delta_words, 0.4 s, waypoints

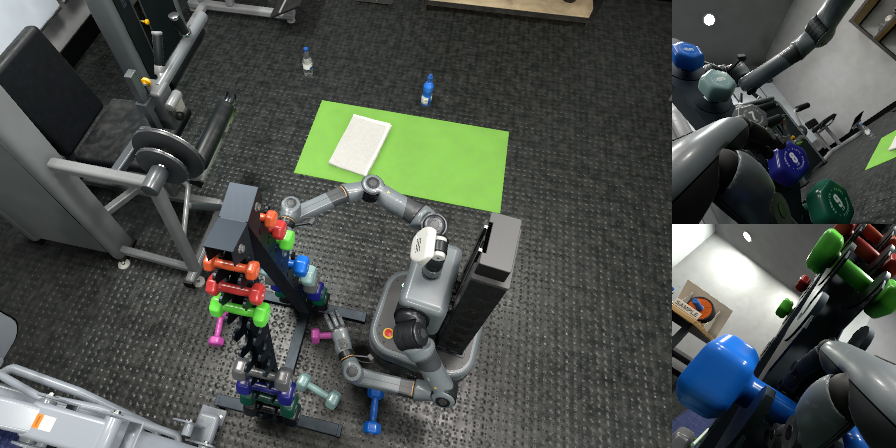R -251 1498 732, -15 58 -80, -17 -81 -56, 20, tips 15 23 124, 25 59 123, 6 59 123, -14 43 57. L -63 1877 635, -29 62 72, 22 78 -59, 96, tips 17 13 122, 29 -106 123, 6 -107 125, -18 -107 121. Base. Camera 2234, -3 86 51, 100 4 0

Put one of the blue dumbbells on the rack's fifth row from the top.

R right 1 up 1 away 1 tipaway 0 open 6t500497500i500503500m500503500r500499501 L right 0 tipaway 0 B500500500
